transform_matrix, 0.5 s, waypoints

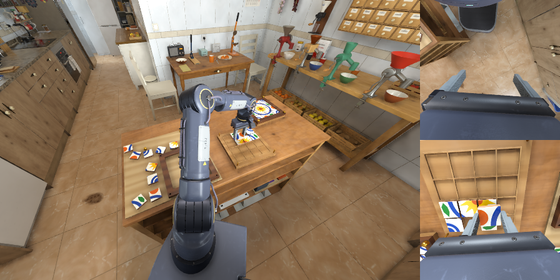R -68 -687 82, 0 1 -100, 82 57 0, 48. L 406 183 323, 0 0 -100, 0 100 0, 110. Base. Head -79 47. Camera -13 -80 667, 13 -67 -73, -98 -20 0
right matrix: -0.571 0.821 0.001 -0.068 0.821 0.571 0.007 -0.687 0.005 0.005 -1.000 0.082; gripper: 0.048
left matrix: -1.000 0.000 -0.003 0.406 0.000 1.000 0.000 0.183 0.003 0.000 -1.000 0.323; gripper: 0.110
base: 0.000 0.000 0.000
head: -1.373 0.820

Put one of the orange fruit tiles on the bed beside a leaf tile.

right matrix: -0.542 0.840 0.003 -0.189 0.840 0.542 0.002 -0.699 0.000 0.003 -1.000 0.063; gripper: 0.039
left matrix: -1.000 0.000 -0.001 0.404 0.000 1.000 0.000 0.183 0.001 0.000 -1.000 0.324
